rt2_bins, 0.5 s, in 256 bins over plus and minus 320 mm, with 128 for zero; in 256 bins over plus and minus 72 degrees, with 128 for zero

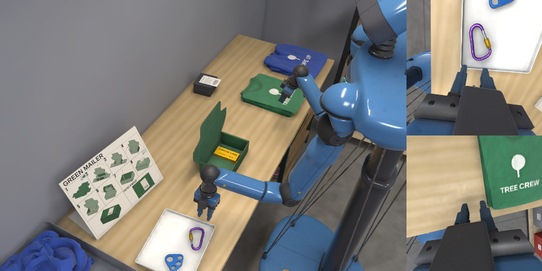R 403 -395 964, 32 -18 -93, -3 -98 18, 26. L 448 397 892, 0 16 -99, 100 0 0, 32. Base. Camera 36 1213 2230, 33 -64 -70, -88 -47 1

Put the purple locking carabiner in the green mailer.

0 128 128 128 128 128 128 185 124 146 125 128 128 153 169 128 128 128
